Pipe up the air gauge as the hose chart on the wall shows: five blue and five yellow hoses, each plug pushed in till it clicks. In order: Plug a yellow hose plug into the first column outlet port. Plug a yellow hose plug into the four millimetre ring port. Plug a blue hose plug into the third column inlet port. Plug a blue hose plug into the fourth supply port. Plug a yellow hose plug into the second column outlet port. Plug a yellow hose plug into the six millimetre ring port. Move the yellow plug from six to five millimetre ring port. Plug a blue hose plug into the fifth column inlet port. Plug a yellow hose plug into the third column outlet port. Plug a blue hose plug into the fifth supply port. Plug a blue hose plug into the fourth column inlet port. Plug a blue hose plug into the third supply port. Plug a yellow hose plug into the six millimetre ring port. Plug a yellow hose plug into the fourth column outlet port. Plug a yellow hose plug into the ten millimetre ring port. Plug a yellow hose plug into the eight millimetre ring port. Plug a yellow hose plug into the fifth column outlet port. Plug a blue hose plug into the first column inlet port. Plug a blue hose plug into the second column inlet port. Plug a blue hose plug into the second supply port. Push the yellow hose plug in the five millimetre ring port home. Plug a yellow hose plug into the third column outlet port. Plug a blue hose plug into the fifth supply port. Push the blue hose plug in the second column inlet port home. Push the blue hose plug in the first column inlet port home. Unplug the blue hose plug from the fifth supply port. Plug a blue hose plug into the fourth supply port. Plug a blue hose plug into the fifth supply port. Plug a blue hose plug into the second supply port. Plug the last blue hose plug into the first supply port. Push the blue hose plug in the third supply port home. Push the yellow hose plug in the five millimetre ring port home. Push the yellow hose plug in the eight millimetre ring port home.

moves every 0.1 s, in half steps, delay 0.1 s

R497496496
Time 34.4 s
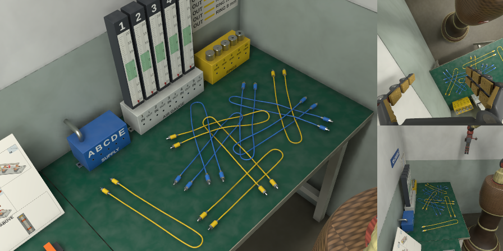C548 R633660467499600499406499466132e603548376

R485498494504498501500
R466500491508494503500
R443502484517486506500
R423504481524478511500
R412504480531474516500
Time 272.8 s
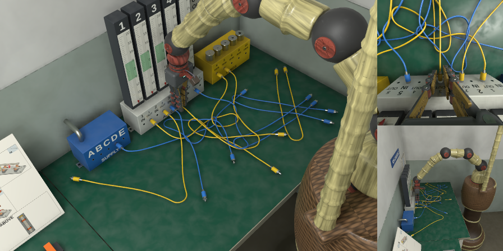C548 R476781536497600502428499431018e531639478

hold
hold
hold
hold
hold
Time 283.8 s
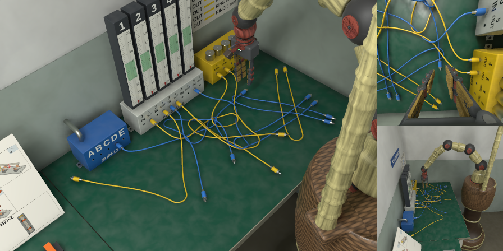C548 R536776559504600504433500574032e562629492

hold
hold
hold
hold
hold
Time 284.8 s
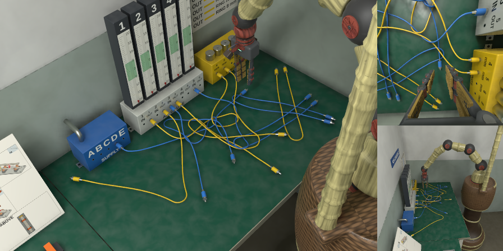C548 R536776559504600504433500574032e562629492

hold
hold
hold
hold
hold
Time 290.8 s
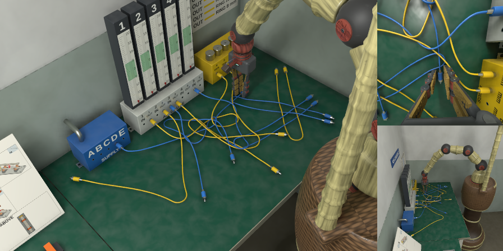C548 R533790556501600502432500573021e560639495

hold
hold
hold
hold
hold
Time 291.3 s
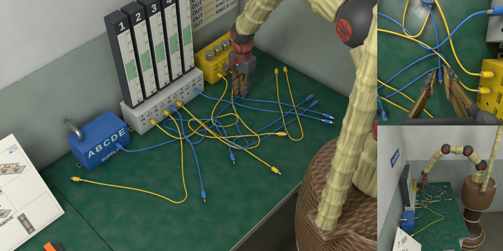C548 R533790556501600502432500573021e559639495

hold
hold
hold
hold
hold
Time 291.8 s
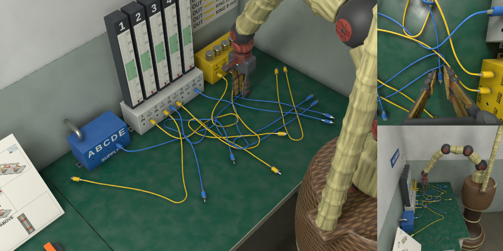C548 R533790556501600502432500573021e559639495

hold
hold
hold
hold
R502502498500500500490
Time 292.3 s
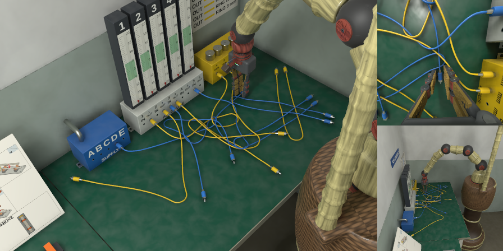C548 R533790556501600502432500573021e559639495

R502502498500500500490
R502500498502500500490
hold
R503500495500500500491
R504500497500500500493
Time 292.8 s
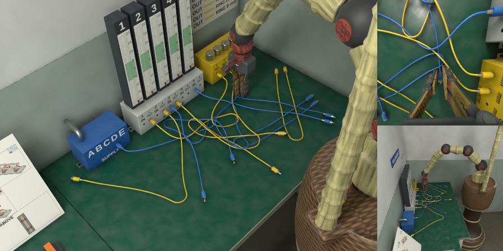C548 R533790556502600502432499573013e559639495

R504500497500500500493
R504500497500498500493
hold
hold
hold
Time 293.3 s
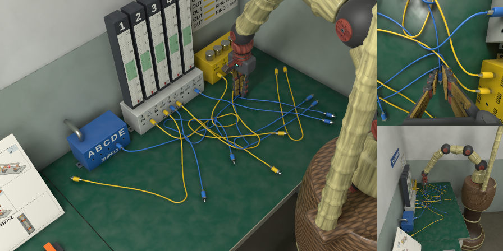C548 R533790556501600502431499573013e559639495

hold
hold
hold
hold
hold
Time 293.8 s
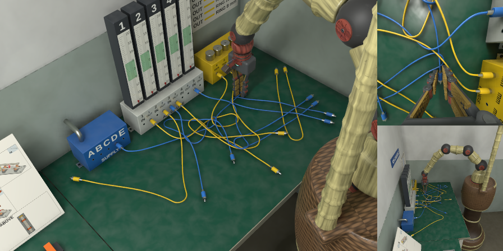C548 R533790556501600502431499573012e559639495

hold
hold
hold
hold
hold
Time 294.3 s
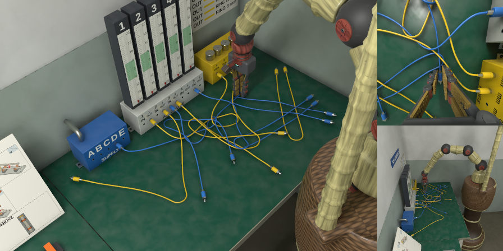C548 R533790556501600502431499573012e559639495

hold
hold
hold
hold
hold
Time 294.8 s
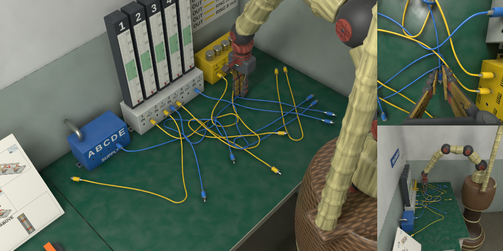C548 R533790556501600502431499573012e559639495

R510484515
R519468538
R528460571
R537460588
R533454580
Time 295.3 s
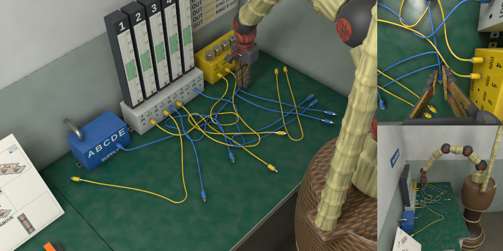C548 R537785567501600502431500572012e563638497

R522442557500498500500
R499432510502490498500
R473430469502482500500
R445448439502476500500
R427470427500472498500
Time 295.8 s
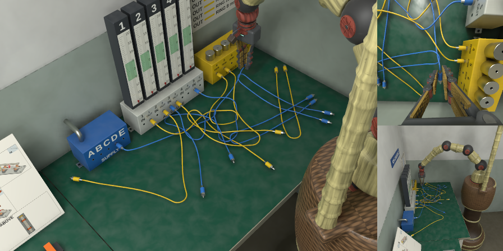C548 R537770572501600503425499566012e566632497

R421488424498470498500
R419496429498468500500
R422498430498466502500
R425496428498466500500
R425496428498464500500
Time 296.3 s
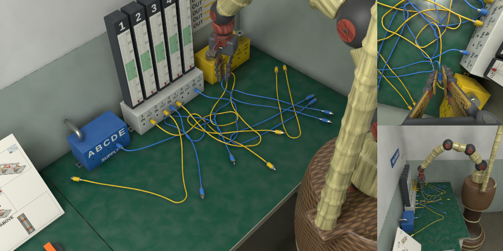C548 R514768553501600503409500540012e554625486

R425496428498462502500
R425496428500462502500
R425496430500464502500
R423498430498462500500
R425498430498462500500
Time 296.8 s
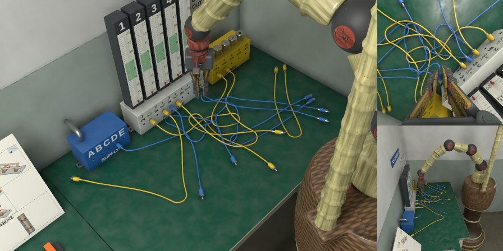C548 R493767534500600503400500506012e542623476

R425496430498462500500
R425496430498462502500
R423496430498464502500
R423494430500464502500
R423494428500464502500
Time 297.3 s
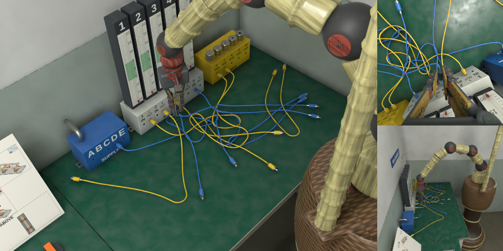C548 R471768515499600502404500471012e531624466

R423496426498466500500
R421496426498468500500
R421498428498468502500
R418506431499470504500
R418516437498474502500
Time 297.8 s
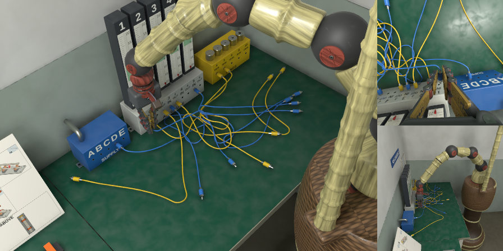C548 R449768496499600502418500442012e519628455

R432536459498480502500
R447550485501486504500
R470548502501492504500
R485534508
R497514506
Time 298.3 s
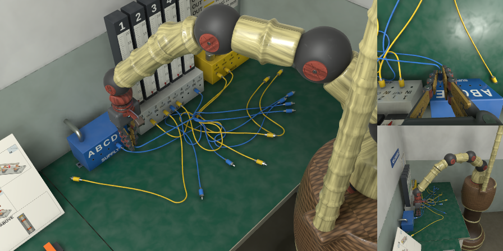C548 R434780490498600501428500431012e509643451

Re483514508
Re485508506
Re485512506
Re486514504
Re488514504
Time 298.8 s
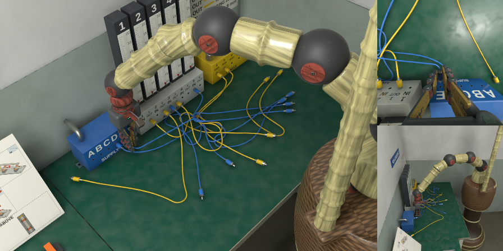C548 R434781491498600501427499431012e508644452

hold
hold
R504496497
hold
hold
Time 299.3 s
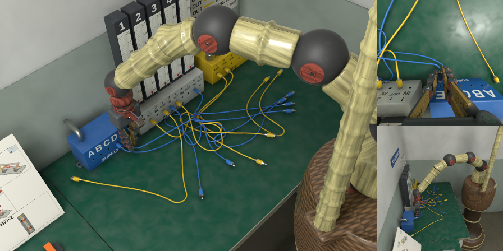C548 R434781491497600501427499431012e508644452

hold
hold
hold
hold
R498496502500498498500
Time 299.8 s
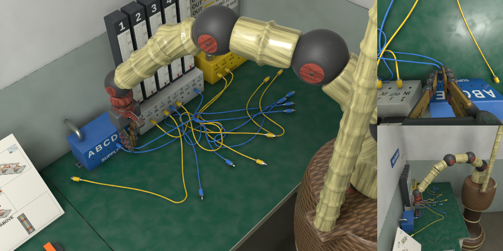C548 R434781491497600501427499431012e508644452

R495496507
R493496511
R491494511
R491492511
R490492512
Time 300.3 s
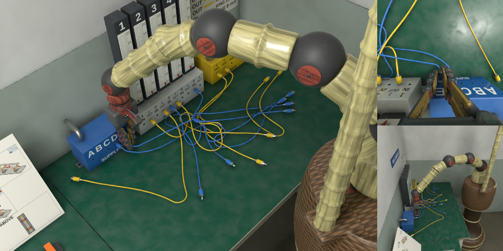C548 R432781493499600501428500430012e507647453

R486492516500500502500
R484490518
R484490516
R488492514
R498494502
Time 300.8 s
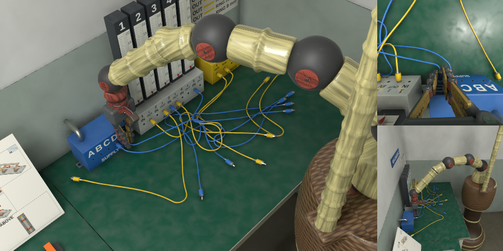C548 R430781495500600499428500430012e506651455

R505496495
R507496493
hold
hold
hold
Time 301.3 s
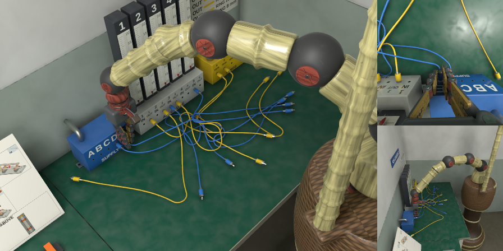C548 R431781495498600501428499430012e507648454

hold
hold
R505494495500500498510
R505494495500500498505
hold
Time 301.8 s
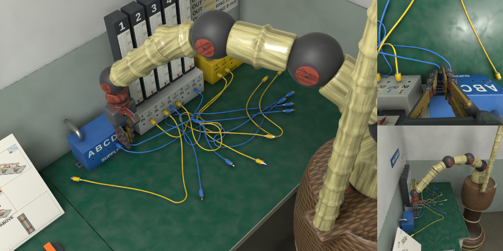C548 R431781495499600501428500430012e507648454

hold
hold
R504496497
hold
hold
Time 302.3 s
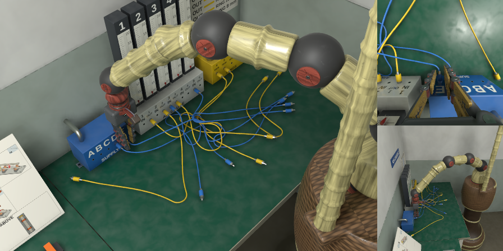C548 R431781494499600501428500430022e507648453

hold
hold
hold
hold
hold
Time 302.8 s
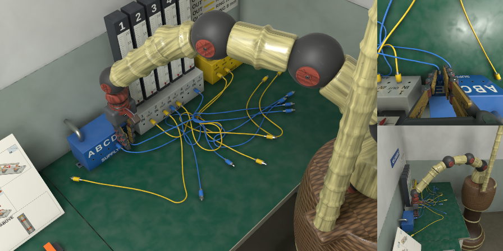C548 R431781494499600501428500430017e507648454

hold
hold
R502494498
hold
hold
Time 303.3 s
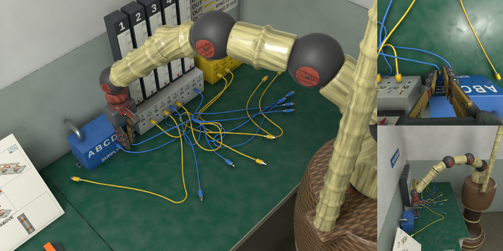C548 R431781494499600501428500430018e507648454

hold
hold
hold
hold
hold
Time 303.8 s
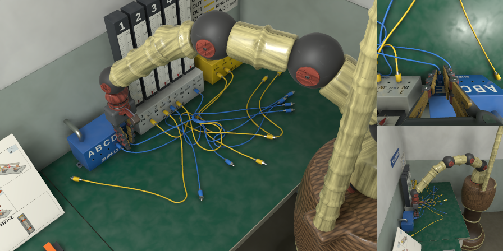C548 R431781494499600501428500430018e507648454

hold
hold
hold
hold
hold
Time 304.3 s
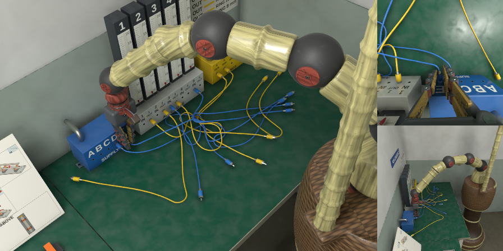C548 R431781494499600501428500430018e507648454

hold
hold
hold
hold
hold
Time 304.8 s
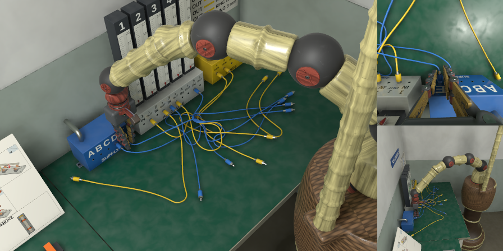C548 R431781494499600501428500430018e507648454

hold
hold
hold
hold
hold
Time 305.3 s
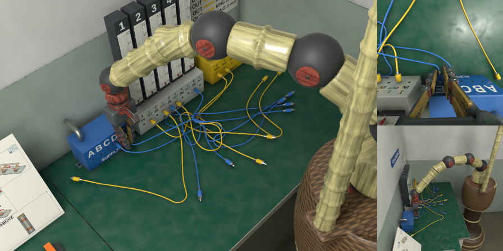C548 R431781494499600501428500430018e507648454

hold
hold
hold
hold
hold
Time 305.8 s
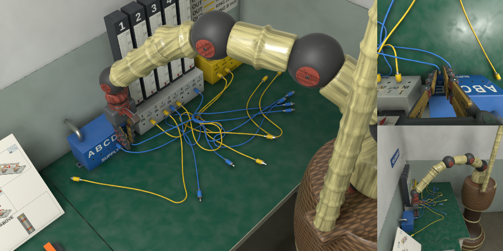C548 R431781494499600501428500430018e507648454

hold
hold
hold
hold
hold
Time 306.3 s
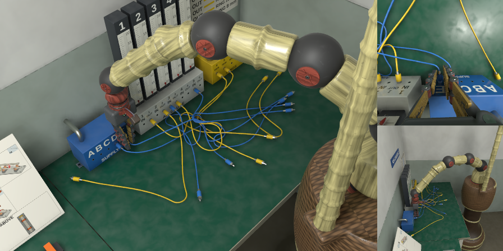C548 R431781494499600501428500430018e507648454

hold
hold
hold
hold
hold
